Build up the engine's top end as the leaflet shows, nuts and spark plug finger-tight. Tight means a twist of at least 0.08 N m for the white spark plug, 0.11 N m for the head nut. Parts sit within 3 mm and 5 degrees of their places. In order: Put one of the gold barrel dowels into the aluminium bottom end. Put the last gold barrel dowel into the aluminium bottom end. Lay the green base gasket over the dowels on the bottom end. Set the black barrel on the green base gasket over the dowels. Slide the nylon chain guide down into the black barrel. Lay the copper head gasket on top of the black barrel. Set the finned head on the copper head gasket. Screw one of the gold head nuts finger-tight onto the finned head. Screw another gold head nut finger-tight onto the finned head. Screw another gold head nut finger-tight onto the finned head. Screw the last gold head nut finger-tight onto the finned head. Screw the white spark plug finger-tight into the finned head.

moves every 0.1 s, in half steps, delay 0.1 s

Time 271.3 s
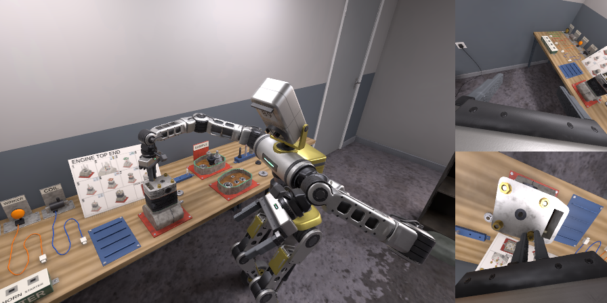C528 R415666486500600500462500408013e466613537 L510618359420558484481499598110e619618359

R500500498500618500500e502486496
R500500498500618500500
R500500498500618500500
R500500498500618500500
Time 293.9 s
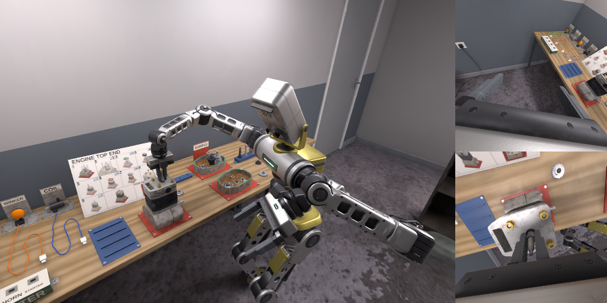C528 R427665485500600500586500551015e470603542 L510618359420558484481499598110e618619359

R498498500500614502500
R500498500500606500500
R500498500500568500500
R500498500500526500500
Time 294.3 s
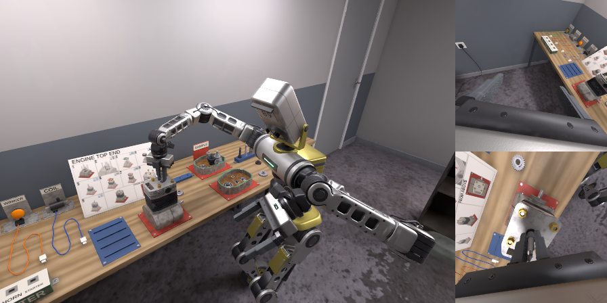C528 R427665485500600500596500472015e470600541 L510618359420558484481499598110e618619359

hold
hold
R500498500500500500511
hold
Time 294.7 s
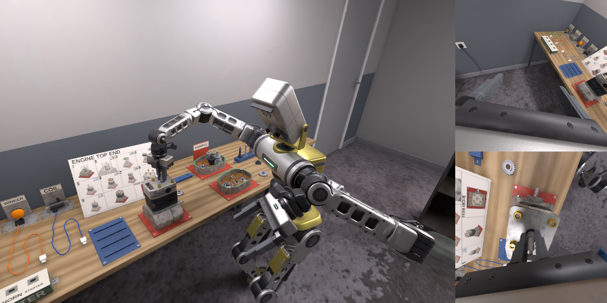C528 R427665485500600500592500461015e471600541 L510618359420558484481499598110e618619359

hold
hold
R500502500500474500500
R500502500500428500500
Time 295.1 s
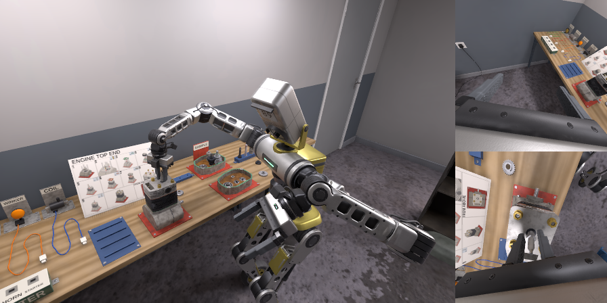C528 R427665485500600500592500461026e471600541 L510618359420558484481499598110e619619359

R500500500500394500500
R500500500500384502500
R500500500500382502500
R500502500502382500500e498510502
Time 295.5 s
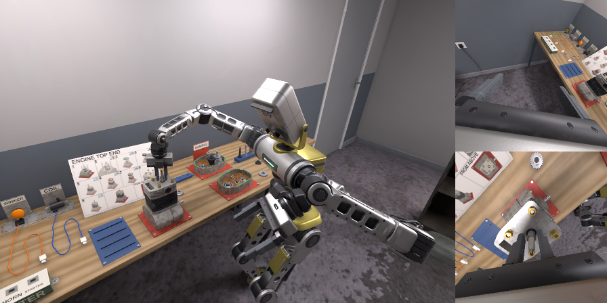C528 R427665485500600500597500526026e470603542 L510618359420558484481499598110e619619359

R500500500502382500500
R500500500500382500500
R500500502500382500500
R500500500500382500500e498508502
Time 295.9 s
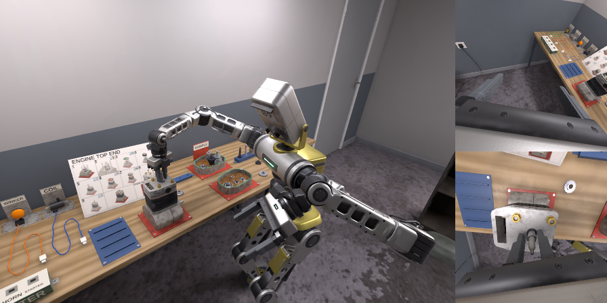C528 R427665485500600500542500591026e469605543 L510618359420558484481499598110e618619359

R500500498500380500500
R500500500500380500500
R500500502500382500500
R500500500500382500500e500504502
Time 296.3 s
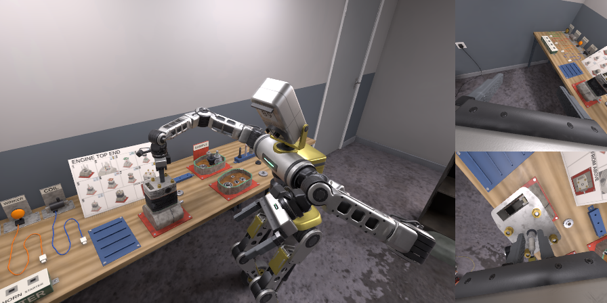C528 R427665485500600500457500590026e469607543 L510618359420558484481499598110e619618359

R500500498500382500500
R500500500500382502500
R500502500500382500500
R500500500500382500500
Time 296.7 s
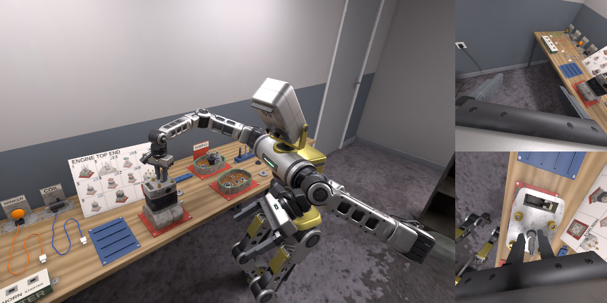C528 R427665485500600500403500525026e468609544 L510618359420558484481499598110e619618359

R500500500500382500500e500504502
R500500500500382500500
R500500500500382500500
R500500500500382500500
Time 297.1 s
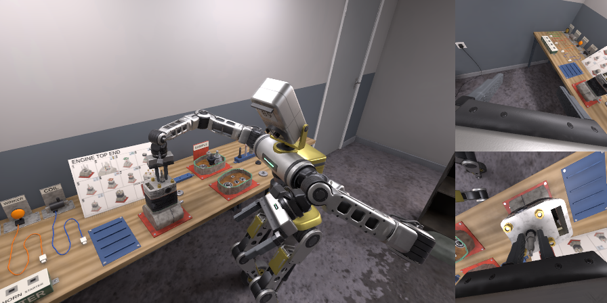C528 R427665485500600500418500442026e468611544 L510618359420558484481499598110e619618359

R500500502500382500500
R500500500500382500500e500502500
R500500500500408500500
R500500498500454500500
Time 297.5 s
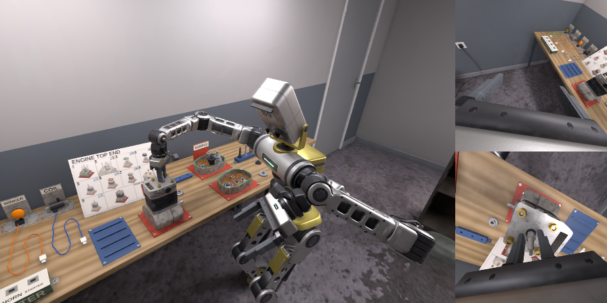C528 R427665485500600500492500400026e468612544 L510618359420558484481499598110e618619359

R500500500
hold
hold
R500500500500500502474
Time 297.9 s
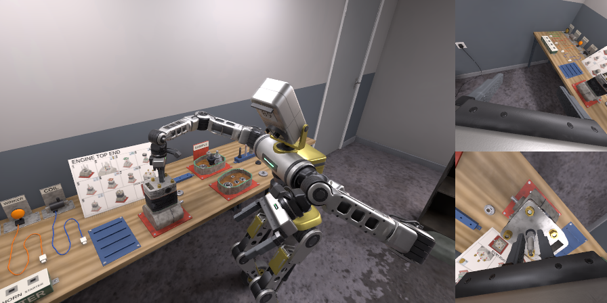C528 R427665485500600500512500401026e468612544 L510618359420558484481499598110e618619359

hold
R500500500500500500500
hold
R500500498500526500500
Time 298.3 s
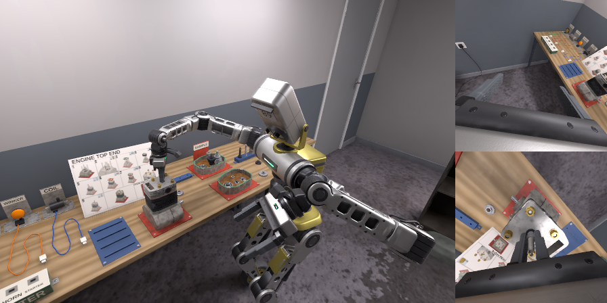C528 R427665485500600500512500401015e468612544 L510618359420558484481499598110e618619359

R500500500500572500500
R500500500500606500500
R500500500500616500500
R500500498498618500500e502488498
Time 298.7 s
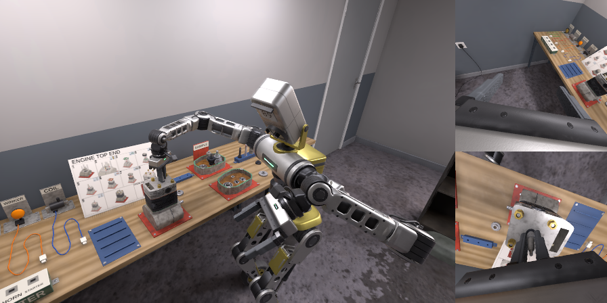C528 R427665485500600500457500410015e468612544 L510618359420558484481499598110e618619359

R500500498498618500500
R500500498500618500500
R498500498498618500500
R498500498498618500500
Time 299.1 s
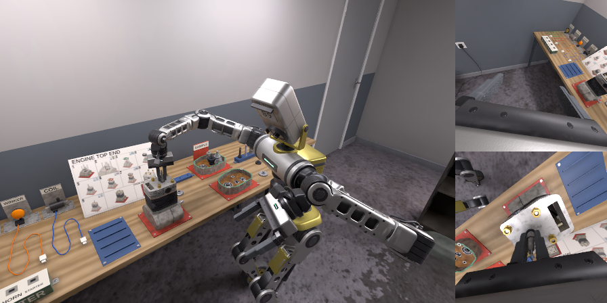C528 R427665485500600501403500474015e468610544 L510618359420558484481499598110e618619359

R498500498498618500500e502488498
R498500498498618500500
R498500498498618500500
R498500498498618500500
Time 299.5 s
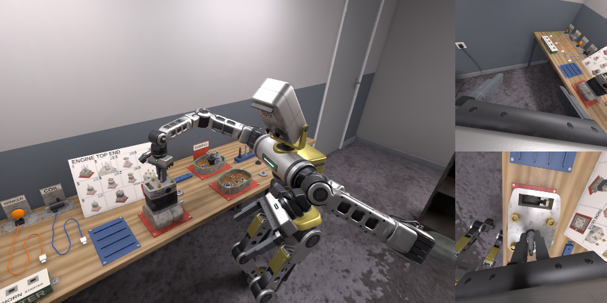C528 R427665485500600500418500557015e468608544 L510618359420557484481499598110e618619359

R498500498500618500500
R498500498500618500500e504486498
R498500498498618500500
R498500500500618500500
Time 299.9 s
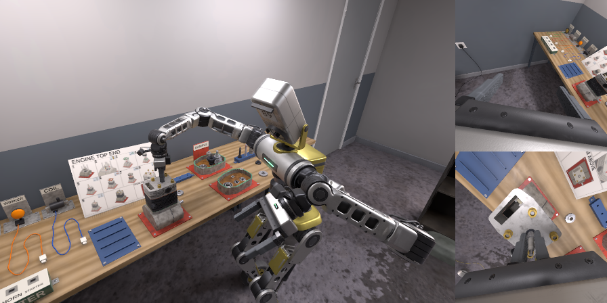C528 R427665485500600500491500600015e469606543 L510618359420557484481499598110e618619359

R498500500500618500500
R498500500500620502500
R498500500500620500500e504484496
R498500500500618500500
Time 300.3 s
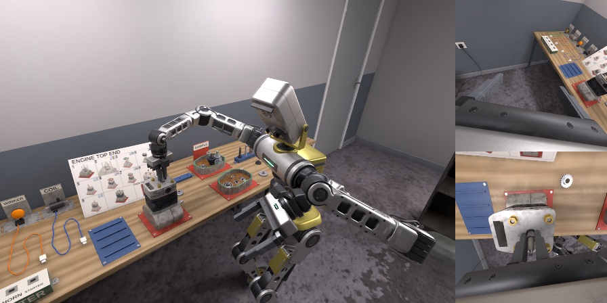C528 R427665485500600500571500571015e469605543 L510618359420558484481499598110e619618359

R498500500500618500500
R498500500500618500500
R498500500500618500500
R498500500500592500500
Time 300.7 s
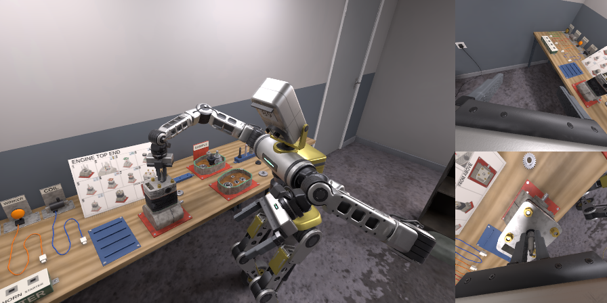C528 R427665485500600500600500491015e470602542 L510618359420558484481499598110e619618359

R498500500500546500500
hold
hold
R498500500500498500511
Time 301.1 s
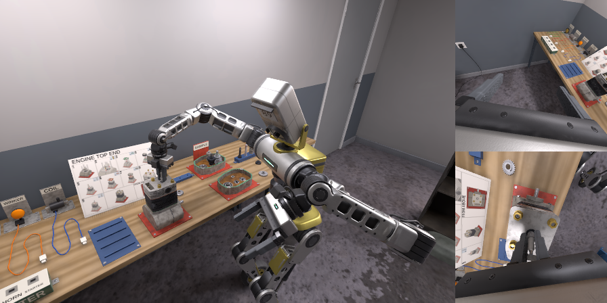C528 R427665485500600500592500461015e470601542 L510618359420558484481499598110e619618359

hold
R500500500
R502500500500500500500
R502500500500492500500
R500500500500452500500
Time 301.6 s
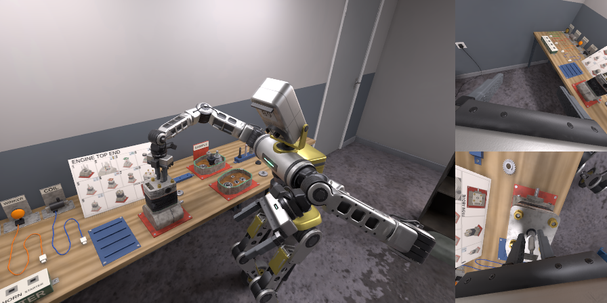C528 R427665485500600500592500461026e470601542 L510618359420558484481499598110e619618359

R500500500500408500500e500504502
R500500502500386500500
R500500500500382502500
R500502500500382502500
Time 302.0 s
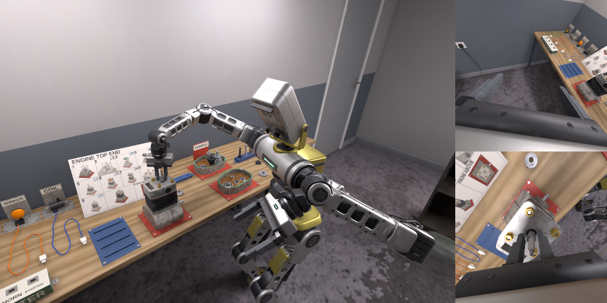C528 R427665485500600500599500516026e470602542 L510618359420558484481499598110e618619359

R500500500500382500500
R500500500500382500500
R500500500500382500500
R500500500502382500500e500506502
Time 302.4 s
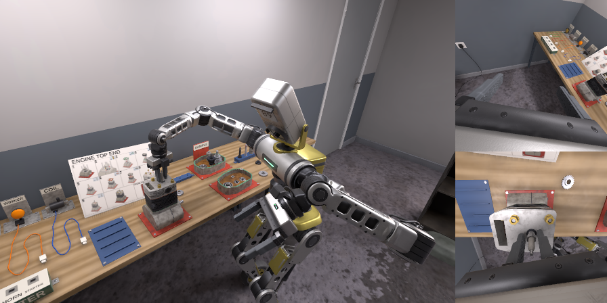C528 R427665485500600499551500586026e469605543 L510618359420558484481499598110e618619359

R500500500500382502500
R500500500500382500500
R500500500500382500500
R500500500500382500500
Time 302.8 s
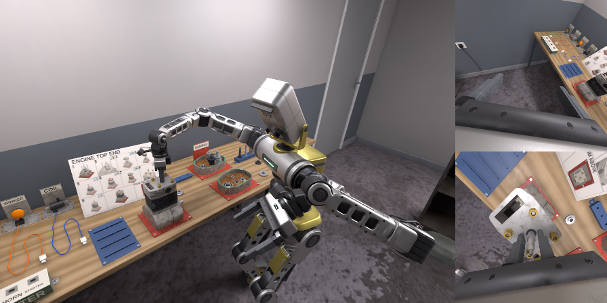C528 R427665485500600500467500594026e469607544 L510618359420558484481499598110e618619359

R502502500500382500500e500504502
R500500500500382500500
R498498500500382502500
R500500500500382502500
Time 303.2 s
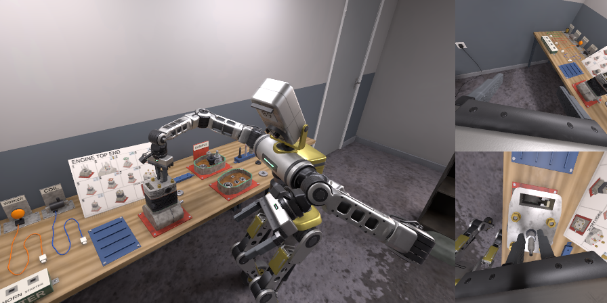C528 R427665485500600500407500536026e468609544 L510618359420558484481499598110e618619359

R500500500500382500500
R500500500500382500500e498504500
R500500500500382500500
R500500500500382500500
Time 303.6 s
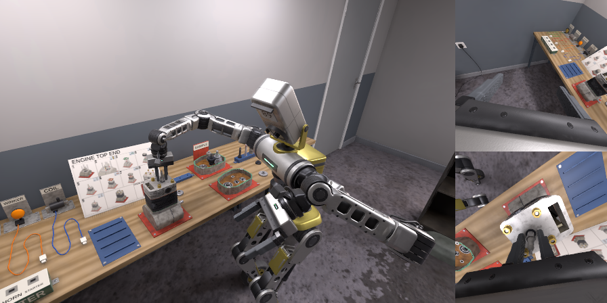C528 R427665485500600500413500451026e468611544 L510618359420558484481499598110e618619359

R500502500500382500500
R500500500502382500500
R500500500500388500500e500498498
R500500500500430500500
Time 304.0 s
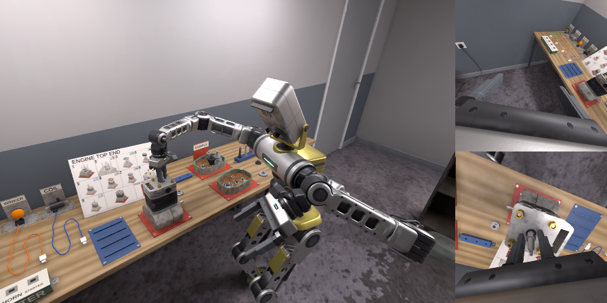C528 R427665485500600500481500402026e468613544 L510618359420558484481499598110e619618359

R500500500500474500500
hold
hold
R500500500500500500474
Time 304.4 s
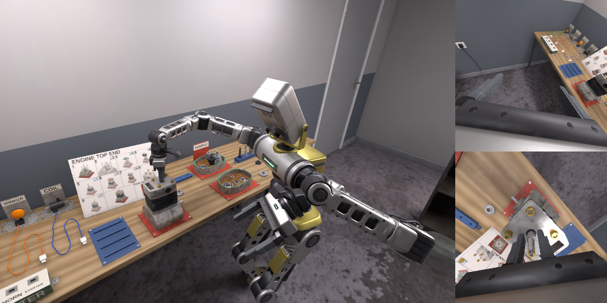C528 R427665485500600500513500401026e468612544 L510618359420558484481499598110e618619359

hold
hold
hold
R500500500500510500500
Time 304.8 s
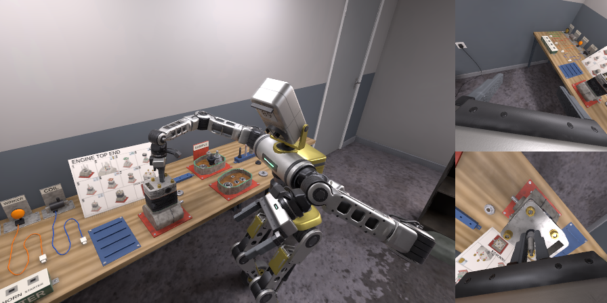C528 R427665485500600500513500401015e468612544 L510618359420558484481499598110e618619359

R500500500500550500500
R500500500500592500500
R500500498500612500500
R500500498500618500500
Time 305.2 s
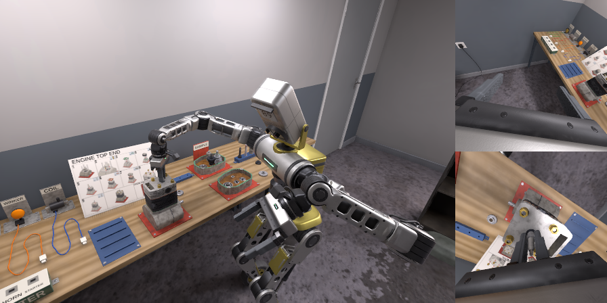C528 R427665485500600500478500402015e468612544 L510618359420558484481499598110e618619359

R500500498500618500500
R500500500500618500500
R500500500500618500500e502488498
R500500498500618500500
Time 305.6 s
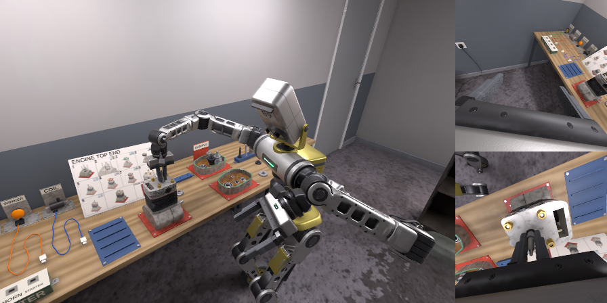C528 R427665485500600500411500454015e468611544 L510618359420558484481499598110e618619359

R500500498500618500500
R500500498500618500500
R500500498500618500500
R500500498498618500500e502486498
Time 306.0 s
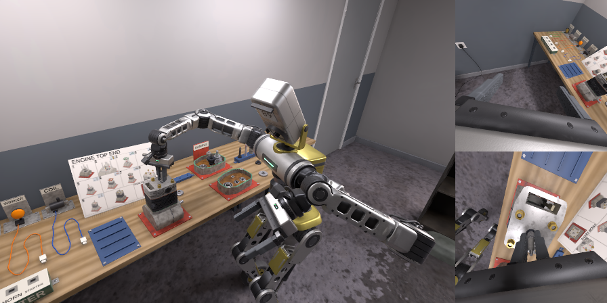C528 R427665485500600500407500538015e468609544 L510618359420558484481500598110e618619359

R500500498498620500500
R498500498500620500500
R498500498500618500500
R498500498498618500500
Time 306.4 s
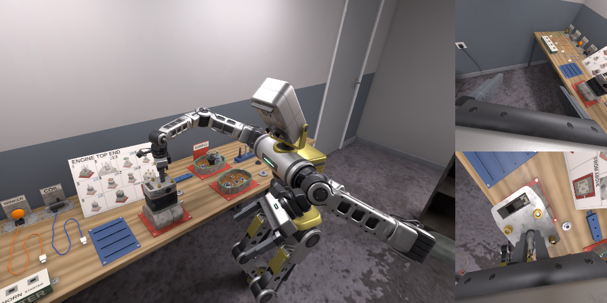C528 R427666485500600500470500595015e469607543 L510618359420557484481499598110e619618359

R498500500498618500500e504486498
R498500500500618500500
R498500500500618500500
R500500500498618500500
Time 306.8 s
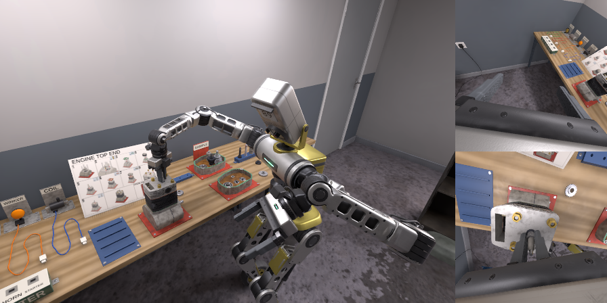C528 R427666485500600500554500584015e469604543 L510618359420558484481499598110e619619359

R500500500500618500500
R500500500500618500500
R500500500500620500500e504482492
R500500500500612500500
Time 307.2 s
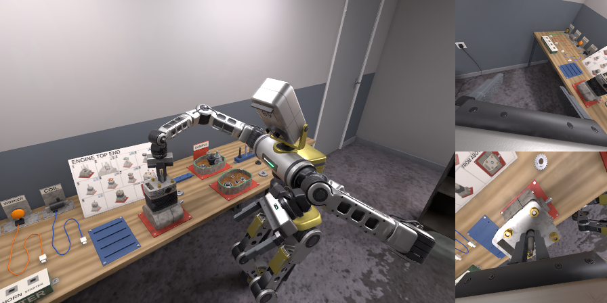C528 R427666485500600500599500513015e470603542 L510618359420558484481499598110e618619359

R500500500500570500500
hold
R500500500500504500500
hold
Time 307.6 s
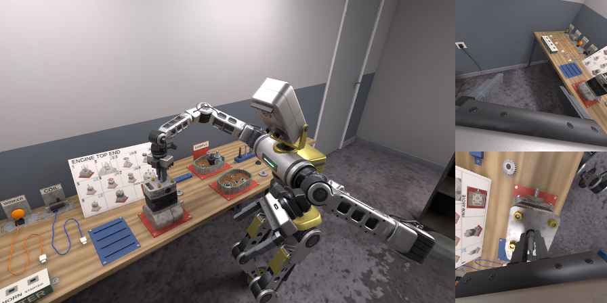C528 R427666485500600500592500461015e470600541 L510618359420558484481499598110e618619359

hold
R500500500500500500511
hold
hold
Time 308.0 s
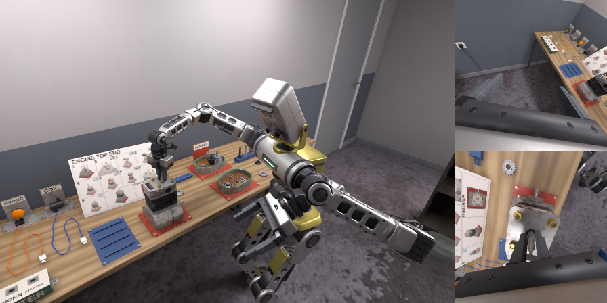C528 R427666485500600500592500461026e470600541 L510618359420558484481499598110e618619359

hold
R500500500500492500500
R500500498500450500500
R500500498500408500500
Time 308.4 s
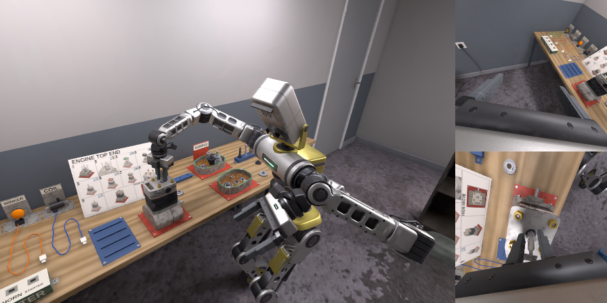C528 R427666485500600500594500467026e470600541 L510618359420558484481499598110e618619359

R498500500500388500500
R500500502500382500500
R500500500500380500500
R500500500500382500500e498506502
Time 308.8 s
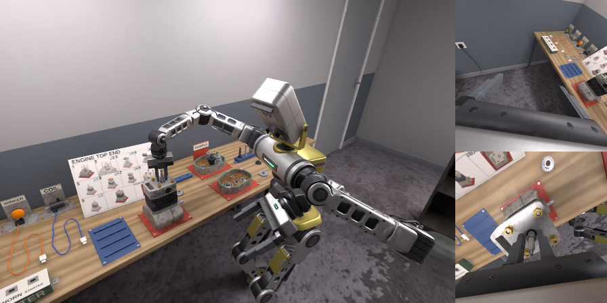C528 R427666485500600500588500547026e470603542 L510618359420558484481499598110e618619359

R500500500500382502500
R500500500500382502500
R500502500500382500500
R500500500500382500500
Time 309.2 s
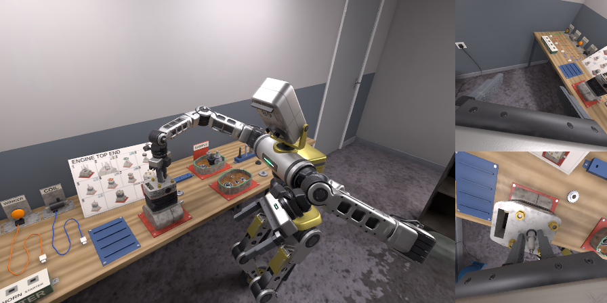C528 R427665485500600500521500598026e469605543 L510618359420557484481499598110e619618359

R500500500500382500500
R500500500500382500500e500504500
R500500500500382500500
R500498498500382502500
